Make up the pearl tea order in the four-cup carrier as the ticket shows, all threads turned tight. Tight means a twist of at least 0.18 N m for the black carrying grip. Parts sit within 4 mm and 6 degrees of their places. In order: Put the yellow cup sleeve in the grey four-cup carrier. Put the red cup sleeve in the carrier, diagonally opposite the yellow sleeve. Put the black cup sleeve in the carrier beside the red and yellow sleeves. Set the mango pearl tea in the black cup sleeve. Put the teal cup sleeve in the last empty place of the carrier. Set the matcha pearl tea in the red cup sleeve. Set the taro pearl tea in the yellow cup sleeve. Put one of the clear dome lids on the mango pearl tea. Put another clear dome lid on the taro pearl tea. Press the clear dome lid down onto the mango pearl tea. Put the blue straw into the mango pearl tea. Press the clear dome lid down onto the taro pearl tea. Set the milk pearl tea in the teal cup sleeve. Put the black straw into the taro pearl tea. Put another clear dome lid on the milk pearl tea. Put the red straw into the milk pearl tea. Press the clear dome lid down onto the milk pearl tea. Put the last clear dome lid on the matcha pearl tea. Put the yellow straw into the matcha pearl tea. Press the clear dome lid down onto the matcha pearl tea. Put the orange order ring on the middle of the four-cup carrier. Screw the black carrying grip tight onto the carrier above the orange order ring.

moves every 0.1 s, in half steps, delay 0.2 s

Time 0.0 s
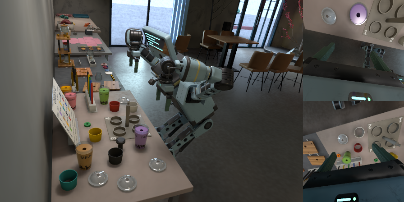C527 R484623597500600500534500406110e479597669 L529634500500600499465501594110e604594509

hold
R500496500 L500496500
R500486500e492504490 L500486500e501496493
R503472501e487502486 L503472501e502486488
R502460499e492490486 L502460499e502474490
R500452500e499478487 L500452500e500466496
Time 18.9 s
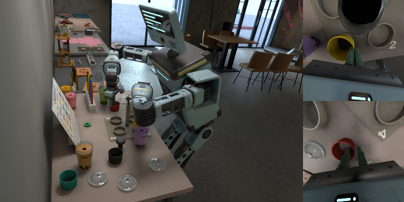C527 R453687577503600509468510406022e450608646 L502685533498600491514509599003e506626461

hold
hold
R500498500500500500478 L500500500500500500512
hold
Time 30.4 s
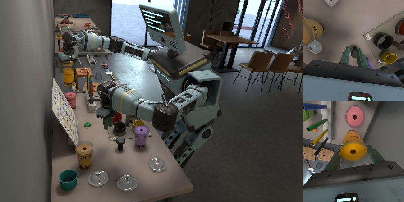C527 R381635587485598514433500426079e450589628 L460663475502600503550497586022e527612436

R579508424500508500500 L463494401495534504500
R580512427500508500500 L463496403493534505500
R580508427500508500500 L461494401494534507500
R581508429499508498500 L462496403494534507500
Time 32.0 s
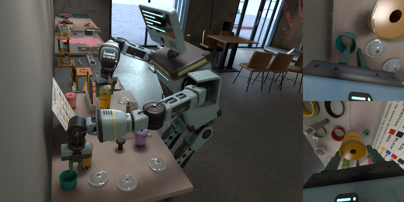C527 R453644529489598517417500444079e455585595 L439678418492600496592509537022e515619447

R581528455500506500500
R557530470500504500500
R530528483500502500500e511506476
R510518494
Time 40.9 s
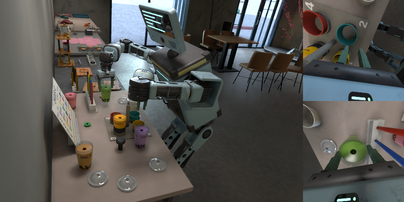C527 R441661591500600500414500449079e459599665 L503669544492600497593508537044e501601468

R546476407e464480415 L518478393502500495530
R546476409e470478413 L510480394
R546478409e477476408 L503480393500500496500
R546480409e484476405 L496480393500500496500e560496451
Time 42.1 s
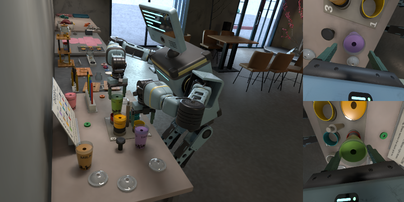C527 R465653544500600499414500449079e449591620 L505660490500600500593500536096e548602426

R500502500 L501502502
R498514501 L500512504
R497532499 L500526504
R497552499 L501540502
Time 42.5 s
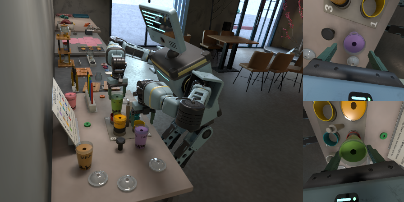C527 R465653544500600499414500449079e449591620 L505661490500600500593500537096e547602426

R499562498 L500548500
R500560500 L500542500
R500548500 L500530500500498500478
R500532500
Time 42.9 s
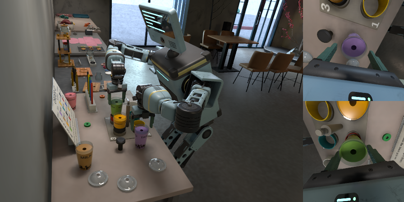C527 R464665544500600499414500449079e447598619 L505669490500600500593500536096e546607426

R500520500500500500512e500502496 L500504500
R500508500e501494497 L500500500
Re500500500
hold
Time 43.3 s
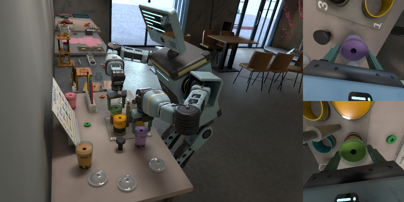C527 R464672544500600499414499449091e447600618 L505672490500600500593500537078e546608426

hold
hold
R500478500 L500482500
R500456504 L501462502
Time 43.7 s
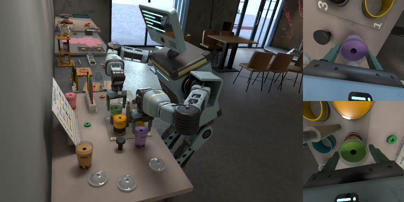C527 R464672544500600499414500449091e447601618 L505672490500600500593500537078e546608426

R502440525503508501500 L498438512e493464505
R505442552505516502510 L497424525e479456513
R505466580505526502500 L493426551e454452526
R504500598507532501500 L491444571e432458539
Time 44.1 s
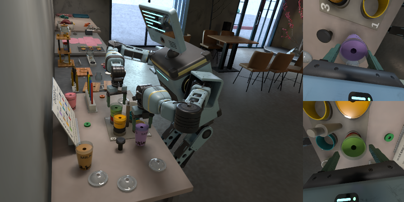C527 R465662547499600501412500453092e448594624 L505663492500600500593500537078e544601427

R504522607510536502500 L488464585e418466552
R506530606510536502500 L490480589e417474561
R507532604507534501500 L491490588e419478566
R507532605509534501500 L491492582
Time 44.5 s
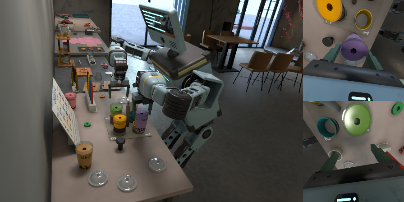C527 R465662568498600506403500475101e451594642 L503652508500600500593500537078e528594438

R507532605509536501500 L491494562
R508532603508536499500 L495496541
R508534603508534499500e548524588 L500498520
R508536601508534499500
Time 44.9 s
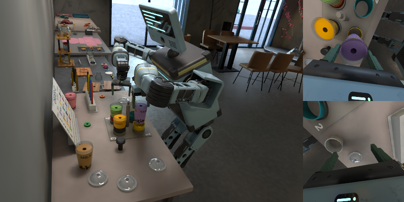C527 R467670594501599513400500505101e458600662 L501651524500600500593500537078e516591449

R507540595508532499500
R507544584508528499500
R505542559506520498500
R502536532504510498500
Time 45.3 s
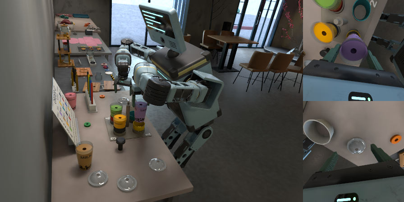C527 R468678612505598517403500526101e470606680 L501651525500600500593500537078e516592449

R501522513
hold
R500500500500500500500
hold
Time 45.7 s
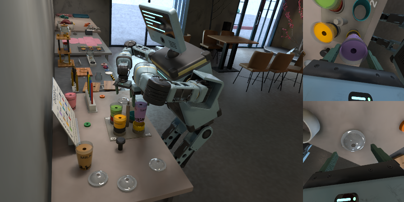C527 R469684619507598519406500533101e473609683 L501651525500600500593500537078e516592449

hold
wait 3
R500514500500502500497 L498514501
R498532501 L498532501
R498544501 L500552500
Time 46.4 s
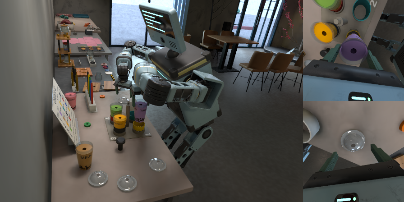C527 R469685619507598519406500533101e473609682 L501652525500600500593500537078e515592449

R498548501498500501497e492510490 L500564500
R500538500e491504489 L500562500
R500524500501500502497e492506492 L500552500
R500512500e496506495 L500534500
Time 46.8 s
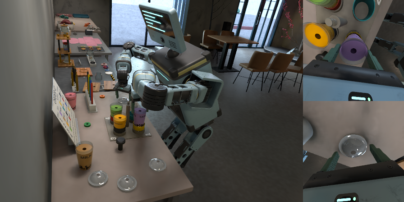C527 R469694619507598519406501533095e471611680 L500665525500600500593500537078e513600450

R500504500500500500497 L501520502500500500512
hold
R501500502500500500497 L502502499
L499500498
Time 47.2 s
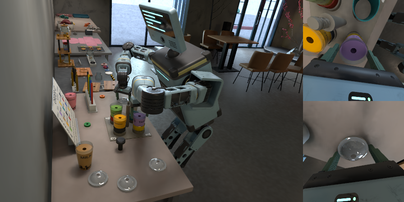C527 R469696619507598519406500533087e470612680 L501671525500600500593500537090e513603450

hold
R500500500500500500497
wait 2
R499478498 L500478500
R497456493 L498456496
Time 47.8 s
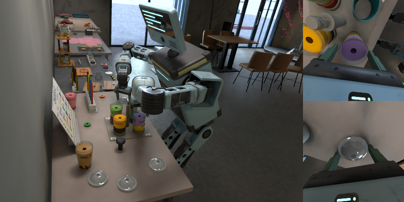C527 R469696619507598519406500534085e470612680 L500671525500600500593500537090e513603450

R490436472500500500497 L491440480500498500500e522460484
R481428449500500500496e467466464 L485436459499494498511e537458469
R474432428500500500508e451460440 L473458431499490498500
R471440417e446462423 L463490411500486500500
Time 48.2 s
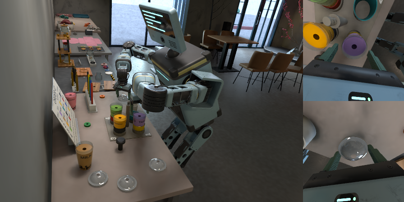C527 R467686615507598519406500534083e468607677 L499661522500600500592500538090e517596446

R475450411500500500508e447466416 L461512401500486500500
R478452405500500500500 L459518402500486500500
R482456406 L460522404500486500500
R486456404 L460522404498484501500
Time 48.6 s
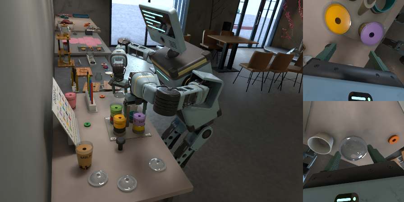C527 R461672594507598519406500534082e456600659 L491659501501600500588499548101e530599435

R490456404 L460522404498484501500
R495454405e481470408 L460522404498486501500
R499454405e487468408 L460522404498486501500e532510482
R505454404e494472407 L462524405500486500500e525510487
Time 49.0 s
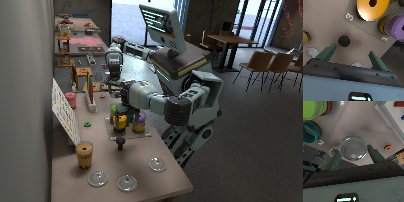C527 R459663576507598519406500534081e450594639 L483664482501600500582499557101e539603429

R509454403e497474406 L460522404501486502500e518510490
R514456405e506476411 L460522404498484501500e509510496
R519456405 L460522404498484501500e500510500
R523454406 L461522406500486500500
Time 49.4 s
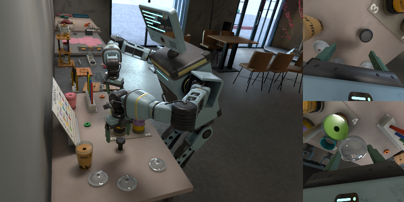C527 R460654555507598519406500534081e450588619 L475669461501600500576499565101e543605428

R528458406 L461524406501486502500
R533466408 L461528408498486501500
R537480408 L461532412498486501500
R539502412 L465538421498488501500
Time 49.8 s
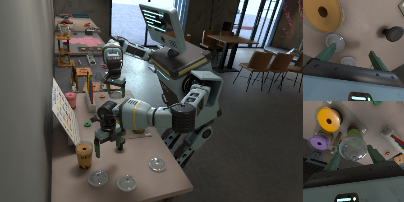C527 R467643532507598519406500534081e454584599 L465674438501600500567499574101e540609429

R530542433 L475540445498492501500
R520570459 L487534473499496503500
R508568484 L494520492
R503548497
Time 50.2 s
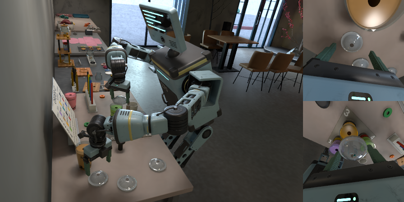C527 R474651517507598519406500534081e459589584 L460682425501600500562500578101e535614431

R500526500 L499500503500500500500
hold
L500500500
hold
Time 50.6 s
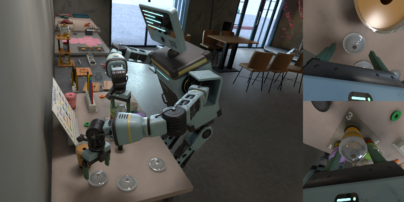C527 R474657517507598519406500534081e459592583 L460683425500600500562500578101e535614431

R500502500 L500502500500500500497
R498514501 L503516501500500500496
R497526499 L503532503e500506500
R499532498 L505546502500500500497
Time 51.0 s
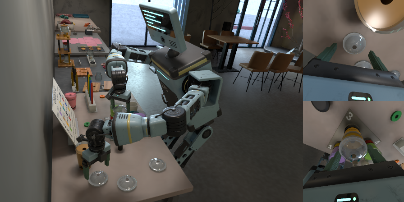C527 R474658517507598519406500534081e458593583 L460684425500600500562500578097e535615431

R499534498e499512498 L503548501
R500526500 L502540499
R500518500500500500508 L500526500
R500508500500500500508 L500512500
